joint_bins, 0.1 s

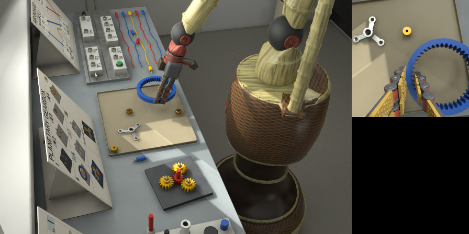R joints -19 -12 52 109 0 14 1, 460 150 70, 26 9 -96, 31 -95 -1, 16. Torso joints 141. Base. Camera 265 1357 1085, 8 -73 -67, -99 -14 4

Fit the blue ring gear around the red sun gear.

123 123 126 130 140 134 105 0 128 128 128 128
